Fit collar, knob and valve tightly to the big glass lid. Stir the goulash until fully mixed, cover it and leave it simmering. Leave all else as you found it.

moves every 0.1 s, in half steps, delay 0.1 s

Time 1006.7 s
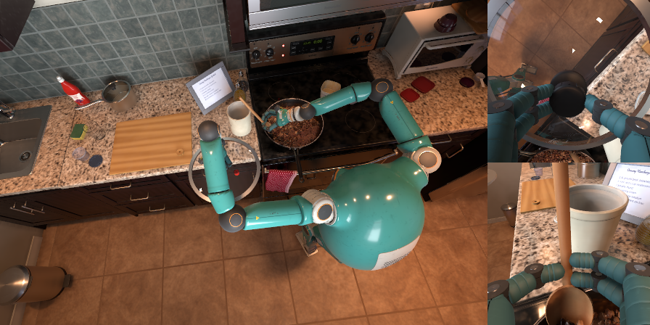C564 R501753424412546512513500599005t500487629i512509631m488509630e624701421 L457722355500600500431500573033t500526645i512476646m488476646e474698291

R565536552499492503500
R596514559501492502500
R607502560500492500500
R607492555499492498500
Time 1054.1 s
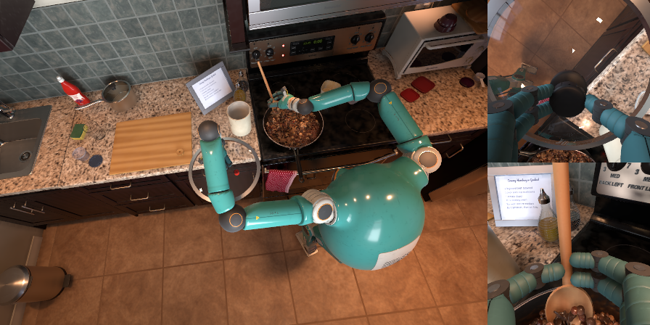C564 R514749462439545565573500568005t500487629i512509631m488509630e622702420 L458722356500600500431500573033t500526645i512476646m488476646e474698291

R503536523500494500500
R538548491500492500500
R570534457500492500500
R587512428501492502500e583484525
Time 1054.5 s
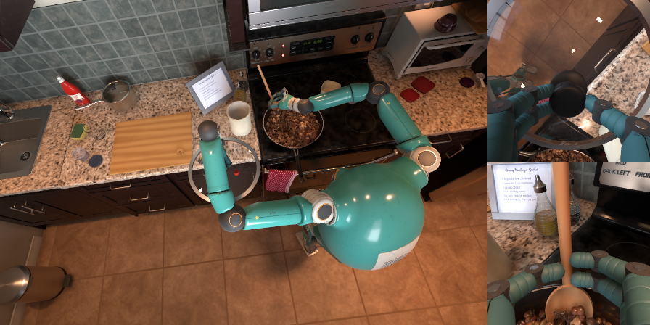C564 R521758461436546562569500572005t500487630i512509631m488509630e630706424 L457722356500600500431500573033t500526645i512476646m488476646e474698291

R592500417501492502500e583476518
R588494417500492500500e577472510
R569468420499492498500
R550440422499492498500
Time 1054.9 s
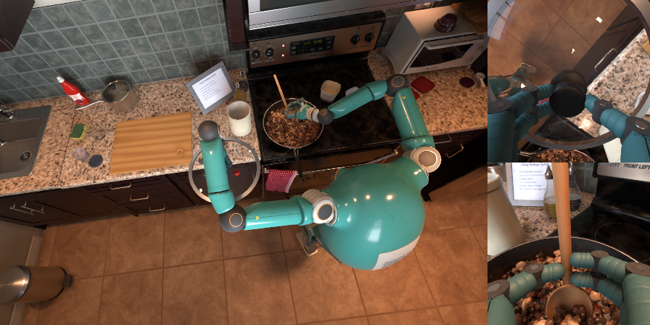C564 R538755443432545558565500576005t500487629i512509631m488509630e646699427 L457722356500600500431500573033t500526645i512476646m488476646e474697291

R558434421499492498500
R576444425499492498500e568450483
R584484441500492500500e571476488
R576526461500494500500
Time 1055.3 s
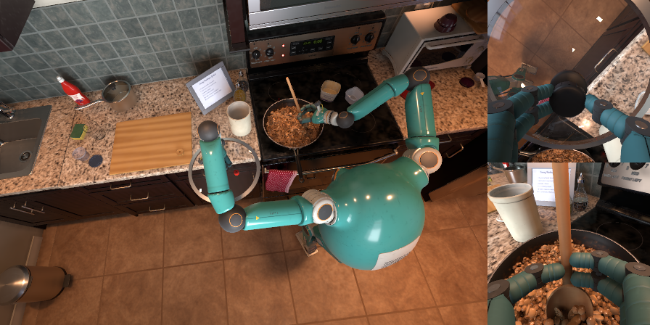C564 R551743429429545554561500580005t500487629i512509631m488509630e656691424 L457722356500600500431500573033t500526645i512476646m488476646e474697291

R529554478497494499500
R471550492500492500500
R421540513500492500500e433532514
R392520535500492500500e421516505
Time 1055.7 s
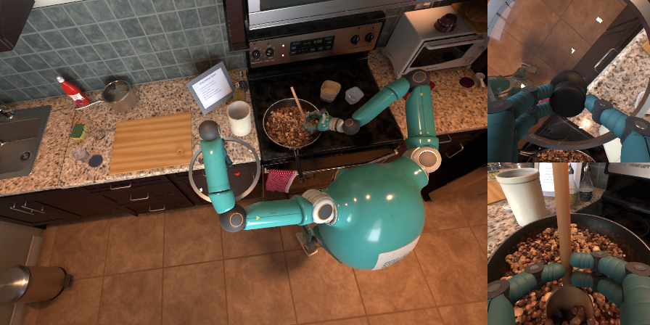C564 R553754425426545550556500583005t500487629i512509631m488509630e660697426 L458722356500600500431500573033t500526645i512476646m488476646e474698291

R382506545500492500500i500485490m500486492e418512497
R383502547500492500500e415514492
R382498543500492500500e414512486
R385492539500492500500e413510480
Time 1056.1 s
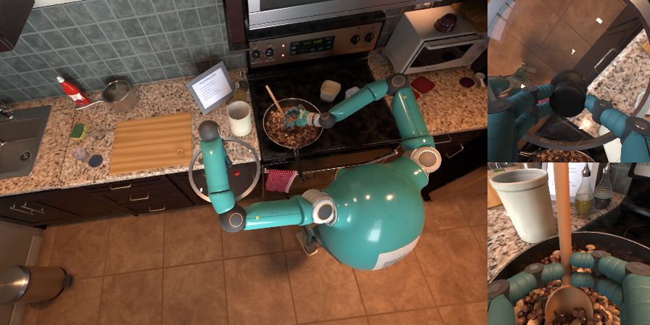C564 R524756435424546545551500586005t500487629i512509631m488509630e637700425 L457722356500600499431500573033t500526645i512476646m488476646e474698291

R398474537501492502500e425496473
R415462535501492502500
R429472532501492502500
R445502528501494502500
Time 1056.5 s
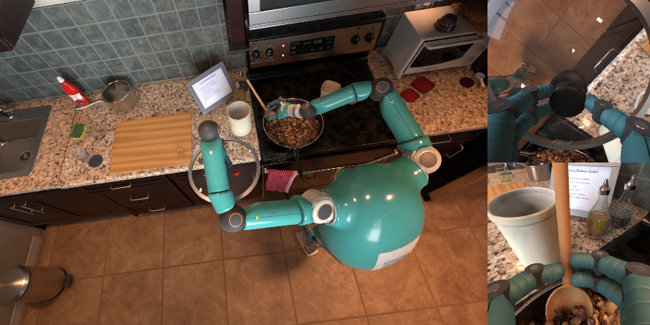C564 R505750442421546541546500589005t500487630i512509631m488509630e625699420 L457722356500600500431500573033t500526645i512476646m488476646e474698291

R486532525501494502500
R534546518500492500500
R582534507498492501500
R613512496501492502500e612504543
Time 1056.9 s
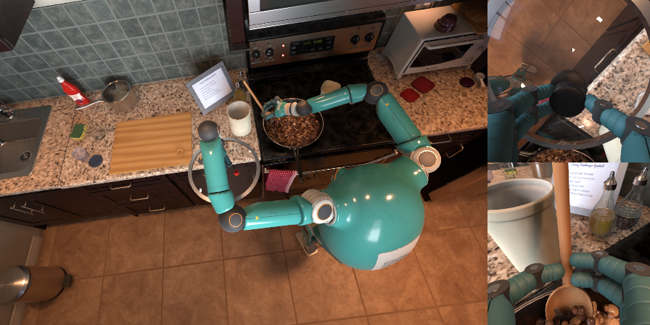C564 R506757446419546536541500591005t500487630i512509631m488509631e622704421 L457722356500600500431500573033t500526645i512476646m488476646e474698291

R623502490501492502500e623494533
R621494487500492500500e626496523
R603468476499492498500e612482508
R585440469499492498500e594456490
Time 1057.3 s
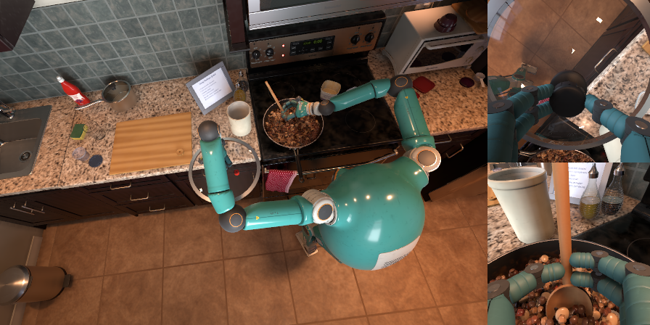C564 R534755443416545531535500594005t500487630i512509631m488509631e654704429 L457722356500600500431501573033t500526645i512476646m488476646e474698291

R590432474499492498500e597436475
R603442485500492500500e606440466
R601486504498492501500e600476471 Le498502501
R584526515498492501500
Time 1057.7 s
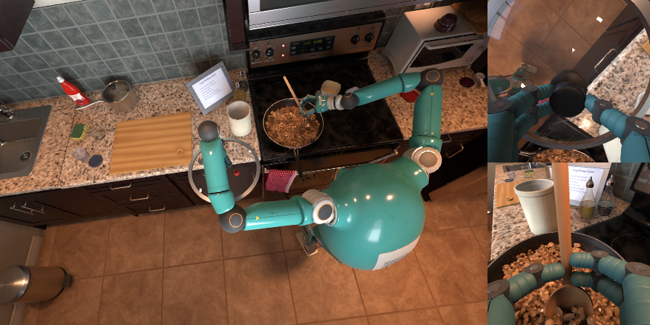C564 R552743440415545527530499595005t500487630i512509631m488509631e671694424 L457722356500600500431500573033t500526645i512476646m488476646e474697291

R537556501497492499500e536548509
R482550478500490500500e492562524
R430540464501492497500e440560536
R393518463502492499500e400538533
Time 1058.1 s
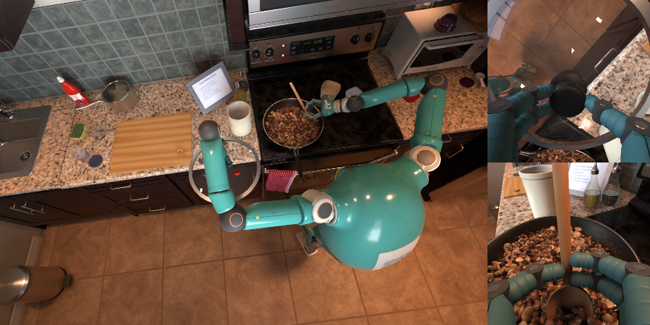C564 R556754438413545521524500597005t500487630i512509631m488509631e680702425 L458722356500600499431500573033t500526645i512476646m488476646e474698291

R377504462500492500500e379520522
R377502462500494500500e377510510
R381496460501494502500e382504498
R387492459501492502500e386498489
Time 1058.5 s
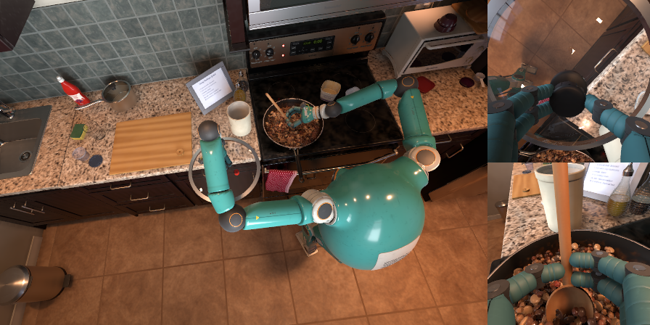C564 R530755429413546516518500598005t500487630i512509631m488509630e656707430 L457722356500600500431500573033t500526645i512476646m488476646e474698291

R398478467499492503500e400480477
R411462476499494503500e414462468
R422470479501494502500e424470467
R439506486500492500500
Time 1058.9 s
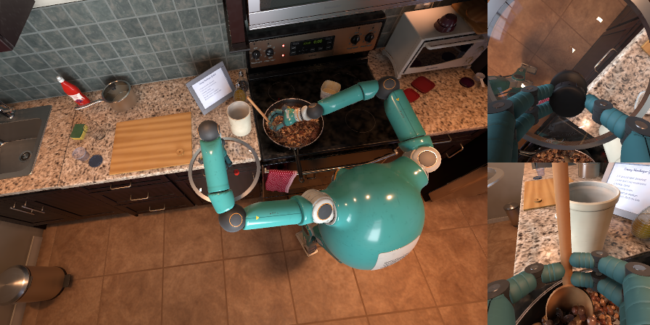C564 R506750422412546511512500599005t500487630i512509631m488509631e629701423 L457722356500600499431501573033t500526645i512476646m488476646e474698291

R474530511500492500500
R517548536500492500500
R560536555501492502500
R592514565501494502500
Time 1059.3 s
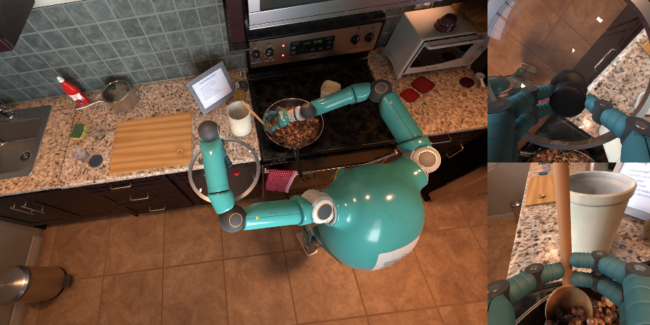C564 R507758428411545505506500600005t500487630i512509631m488509631e630704424 L457722356500600500431500573033t500526645i512476646m488476646e474698291

R605502568498494501500
R602492562498492501500
R591466545500494500500
R588440527
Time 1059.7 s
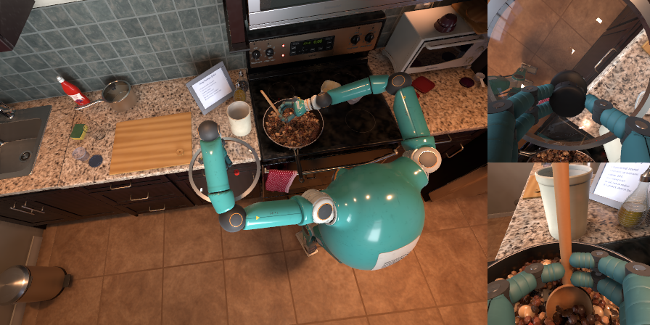C564 R529755441410545501501500600005t500487630i512509631m488509631e647694425 L457722356500600500431500573033t500526645i512476646m488476646e474698291

R601432518499502498500e580422468
R609440516499506498500
R573466510
R524490503
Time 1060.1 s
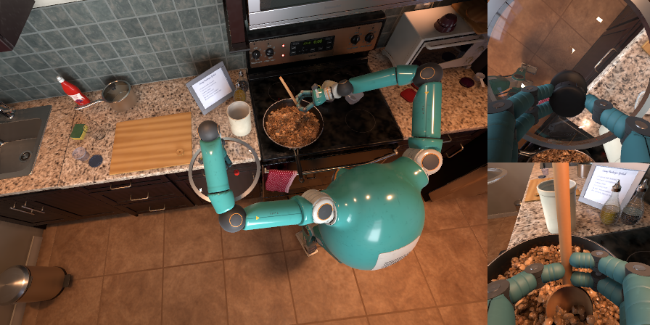C564 R548743444411545503504500600005t500487630i512509631m488509631e661683420 L458722356500600500431500573033t500526645i512476646m488476646e474698291

hold
R497500499
hold
hold
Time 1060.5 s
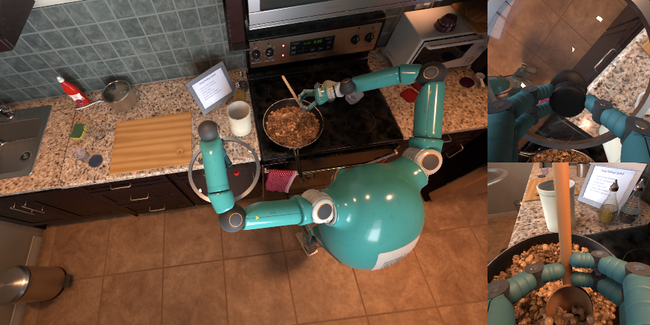C564 R549743444411546503504500600005t500487630i512509631m488509631e663681418 L457722356500600500431500573033t500526645i512476646m488476646e474698291

hold
Li500524490m500524491
Rm500485490
hold
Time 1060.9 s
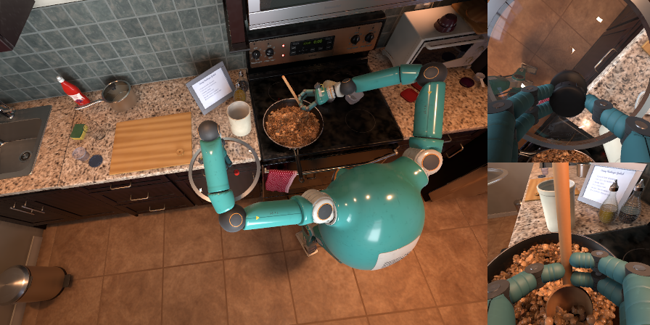C564 R549743444411546503504500600005t500487630i512509631m488509631e663681418 L457722356500600500431500573033t500526645i512476646m488476646e474698291

R504500500
R532514501500502500500
R567534504500506500500
R552550491501508502500
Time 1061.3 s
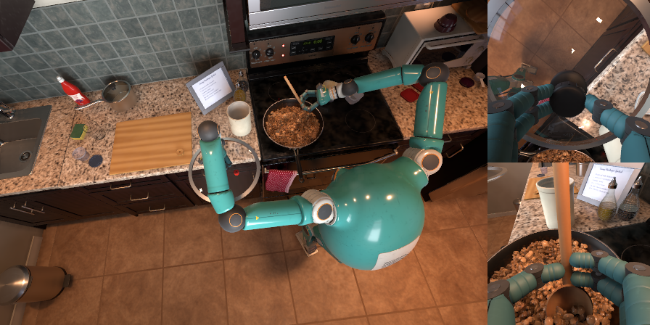C564 R556747445411546505506500600005t500487630i512509631m488509631e670684419 L457722356500600500431500573033t500526645i512476646m488476646e474698291

R507556474501508502500
R450542460502508499500
R408520453502508499500
R389506447500506500500e410558531
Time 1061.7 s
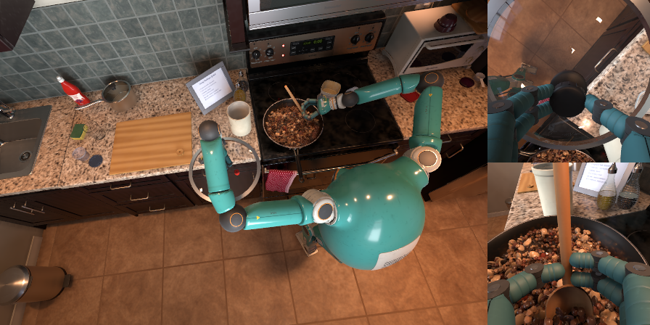C564 R551755439412545510511499599005t500487630i512509631m488509631e674699425 L458722356500600500431500573033t500526645i512476646m488476646e474698291

R386500449500508500500
R384494450501508502500
R381494453501508502500
R382478484501508502500e383500482
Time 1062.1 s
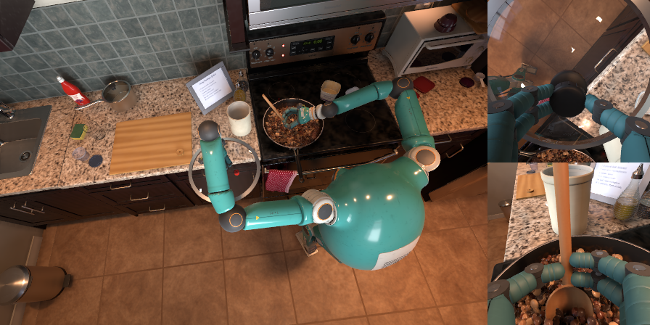C564 R522755427413546516518500598005t500487630i512509631m488509631e645711430 L458722356500600500431500573033t500526645i512476646m488476646e474698291

R384460524501508502500e388466466
R402470550501508502500e404468462
R423498560500508500500
R470526556500508500500
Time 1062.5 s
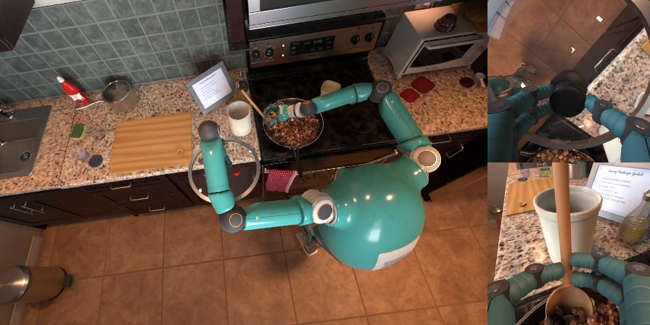C564 R500751434414546521523500597005t500487630i512509631m488509631e624706422 L457722356500600500431500573033t500526645i512476646m488476646e474697291

R522544543501508502500
R574538534499508503500
R609516525501508502500
R624502517501508502500e618510533
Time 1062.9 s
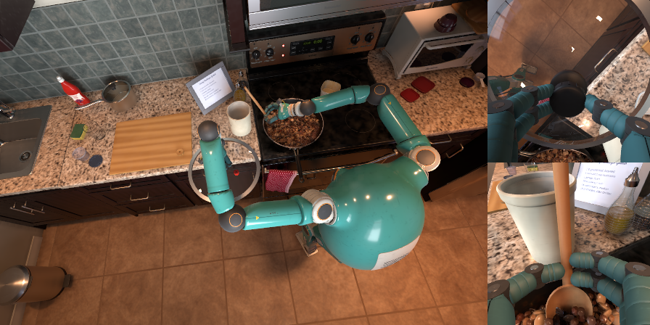C564 R512758442415545526529500596005t500487630i512509631m488509631e636714428 L457722356500600500431500573033t500526645i512476646m488476646e474697291

R625496515500508500500
R612474499499506498500
R595444480499506498500
R597432457500508500500
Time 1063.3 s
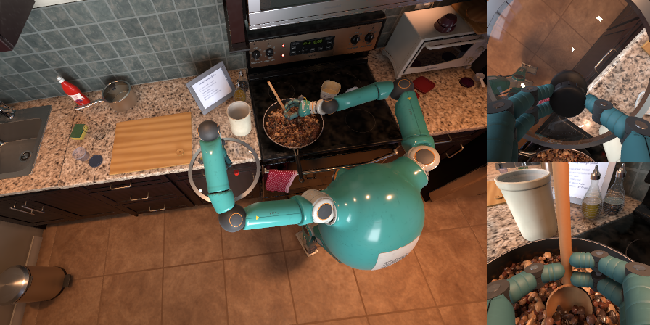C564 R534754443416545530534500594005t500487630i512509631m488509631e655713431 L457722356500600500431500573033t500526645i512476646m488476646e474698291

R605440441500508500500e595452478
R601476439499506498500
R585518443499506498500
R537548458500508500500
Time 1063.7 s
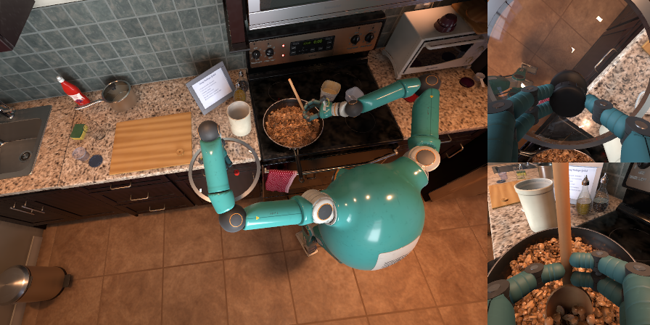C564 R558746430418545536540500592005t500487630i512509631m488509631e678706426 L458722356500600500431500573033t500526645i512476646m488476646e474698291

R485558479500508500500
R431544502500506500500e413536523
R396522520500508500500e388516517
R379506527500508500500
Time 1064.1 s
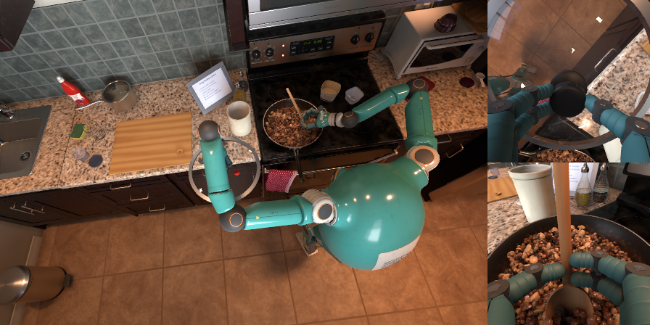C564 R549755429420545540545500590005t500487630i512509631m488509631e669713430 L458722356500600500431500573033t500526645i512476646m488476646e474698291

R377504527500508500500
R377498532500508500500
R378494538500508500500e385502478
R397478562501508502500e408490475
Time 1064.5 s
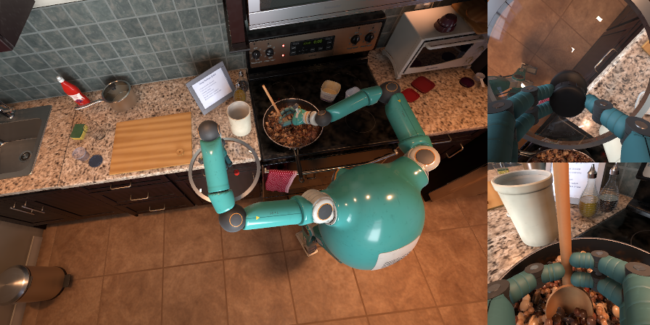C564 R519755437424546545551500586005t500487630i512509631m488509631e636715428 L457722356500600499431500573033t500526645i512476646m488476646e474698291

R424460589501506502500e436482477
R451468602501506502500e457488482
R474492599501508502500
R509526565500508500500
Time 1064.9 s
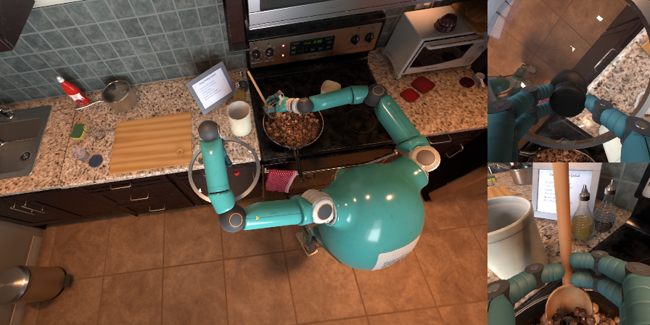C564 R506751457426546549555500583005t500487630i512509631m488509631e624713424 L457722356500600499431500573033t500526645i512476646m488476646e474698291

R542544521501508502500
R576540481501508502500
R600518453500508500500
R609502441500508500500
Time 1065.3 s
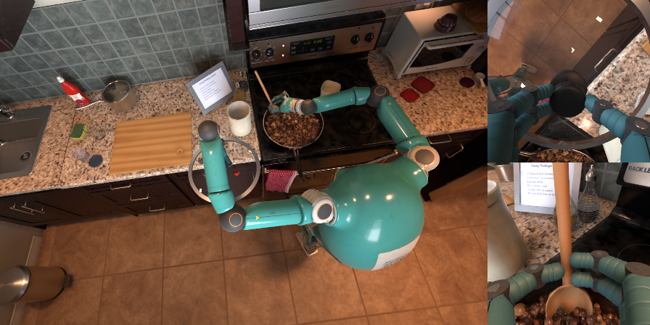C564 R521758455429545554560500580005t500487630i512509631m488509631e636718429 L457722356500600500431500573033t500526645i512476646m488476646e474698291

R609496437500508500500e586486514
R590472434500508500500e561470505
R565444426499508498500e534454496
R552434408499508498500e509448491
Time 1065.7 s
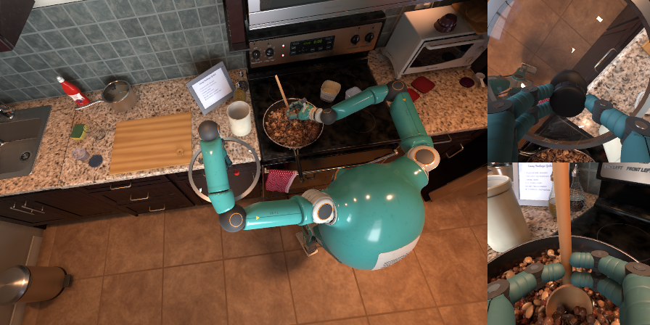C564 R540752441432545558565500576005t500487630i512509631m488509631e650712430 L457722356500600500431501573033t500526645i512476646m488476646e474698291

R549436389500508500500e491444487
R542478390499508498500e468470490
R532518405501508497500e449496493
R506548445501508497500e442522496
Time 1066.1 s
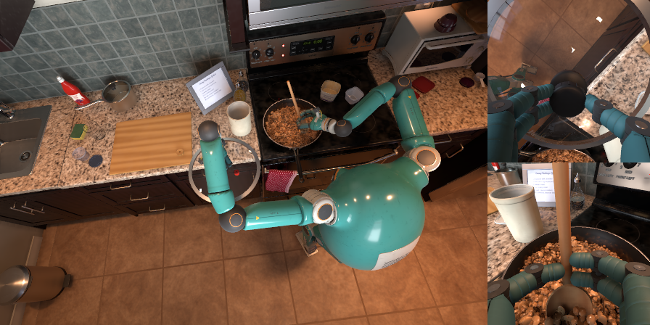C564 R549747418436545562569500572005t500487630i512509631m488509631e645706428 L457722356500600499431501573033t500526645i512476646m488476646e474698291

R475554490500508500500e447534498
R447544541498508501500e462534500
R429522580500508500500e474522498
R422506597500506500500e475512495
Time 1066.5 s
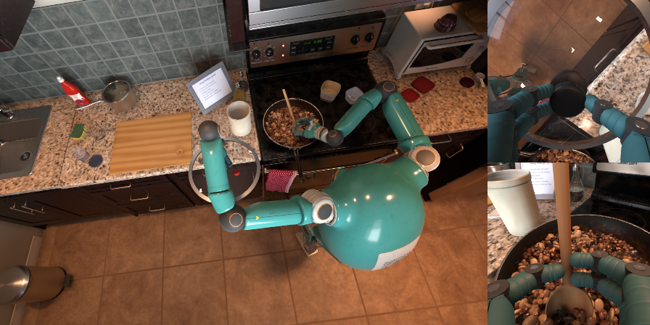C564 R541755422439545565573500568005t500487630i512509631m488509631e637712428 L457722356500600499431501573033t500526645i512476646m488476646e474698291

R421502599500506500500e469510491
R423500603500508500500e461514489
R426492606501508502500e457512486
R457480612500506500500e478504493
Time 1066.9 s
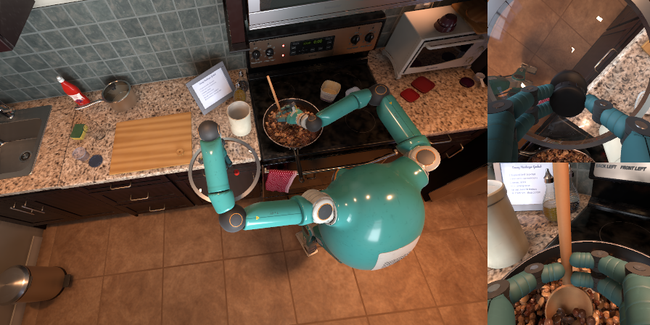C564 R522755448444546569578500563005t500487630i512509631m488509631e627715425 L457722356500600500431500573033t500526645i512476646m488476646e474698291

R492460616501506502500e507490501
R511460582
R509484531
R502496504500500500500
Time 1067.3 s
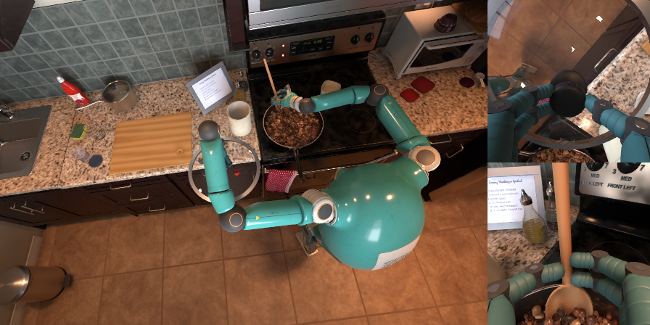C564 R522749465446545571580500561005t500487630i512509631m488509631e628713425 L458722356500600500431500573033t500526645i512476646m488476646e474698291

R499498498
hold
hold
hold
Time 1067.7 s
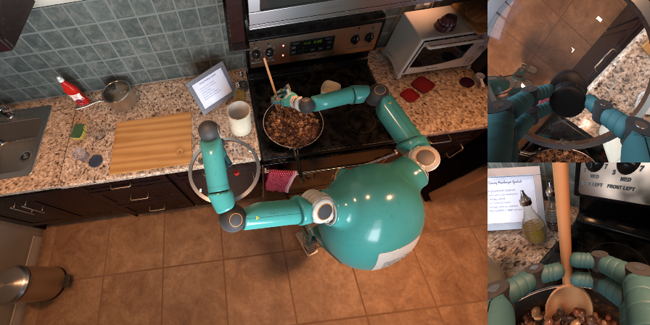C564 R522749465446545571580500561005t500487630i512509631m488509631e628713425 L457722356500600500431500573033t500526645i512476646m488476646e474698291

hold
R518506536500502500500
R537514564500506500500
R547532539500508500500
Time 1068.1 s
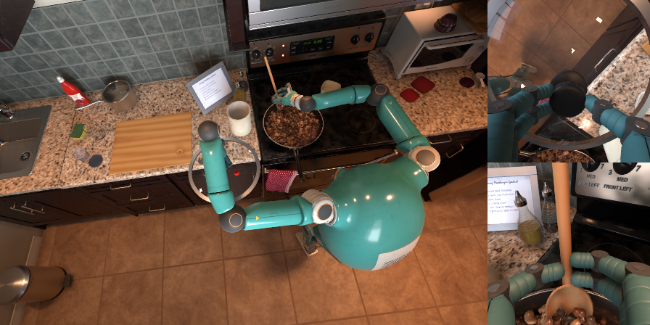C564 R524750470447545572580500560005t500487630i512509631m488509631e629714426 L457722356500600500431500573033t500526645i512476646m488476646e474698291

R544546482500508500500
R546536431500508500500
R547514399501508502500
R548500388501508502500e507486501
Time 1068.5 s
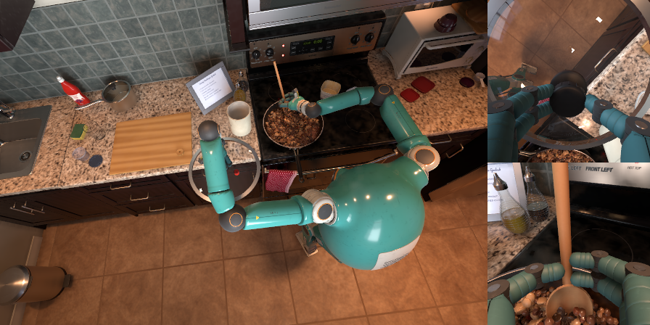C564 R534758463451545575584500555005t500487630i512509631m488509631e636717428 L457722356500600500431500573033t500526645i512476646m488476646e474698291

R543492388500508500500
R526466397499508498500
R501438402499508498500
R479430394501510497500
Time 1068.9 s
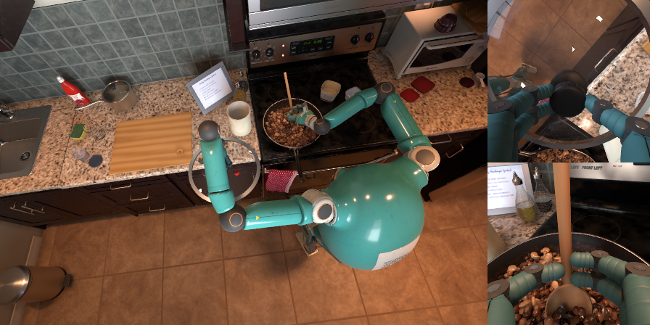C564 R541751437456545577587500550005t500487630i512509631m488509631e632711427 L458722356500600500431500573033t500526645i512476646m488476646e474698291

R468444386499510498500e408446448
R465484392500508500500e406442436
R467524414500508500500e412452430
R472550467500508500500e439480451
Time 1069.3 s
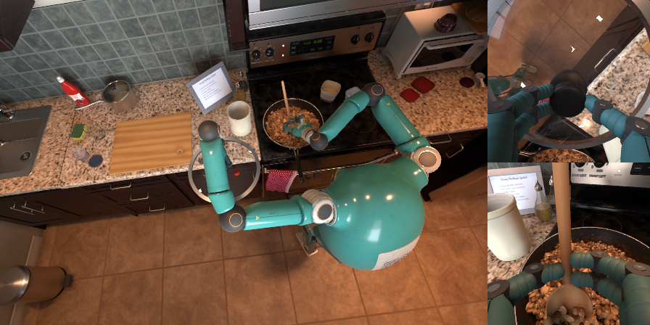C564 R534747414461545580590500544005t500487630i512509631m488509631e613700414 L457722356500600500431500573033t500526645i512476646m488476646e474698291

R478554523500508500500e470510482
R488540576498508501500e507522514
R497518612498506501500
R501504628500506500500
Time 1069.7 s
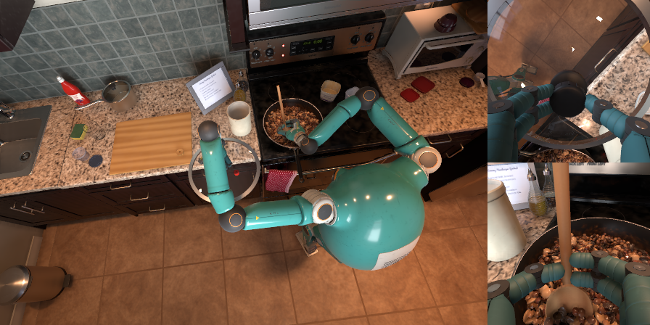C564 R530755428466546582592500538005t500487630i512509631m488509631e612703414 L457722356500600499431500573033t500526645i512476646m488476646e474698291

R502500630500506500500
R503498629500508500500
R511494627500508500500
R542474611500506500500
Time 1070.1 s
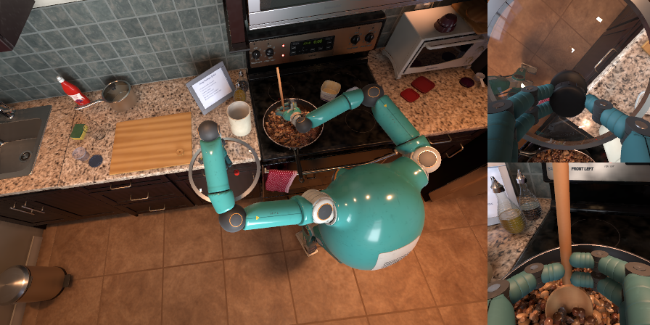C564 R531755457471546584595500532005t500487630i512509631m488509631e619706420 L457722356500600500431500573033t500526645i512476646m488476646e474698291

R574460592501506502500
R590474566501508502500e580476524
R586504541500508500500m500485489
R555532501502508499500
